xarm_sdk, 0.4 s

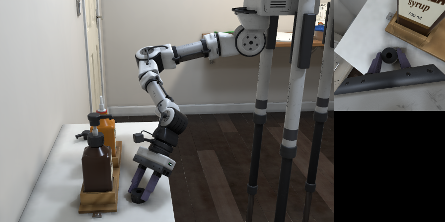R 654 423 21, 48 43 -77, 66 -75 -1, 41. Base. Camera 672 1371 619, -9 -93 -35, -99 10 0
arm.set_servo_cartesian([654.0, 423.1, 20.8, -179.2, -40.0, 40.7])
arm.set_gripper_position(321)
base.move(0.0, 0.0, 0.0)

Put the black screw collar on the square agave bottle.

arm.set_servo_cartesian([657.0, 409.1, 78.7, -179.2, -40.0, 40.7])
arm.set_gripper_position(245)
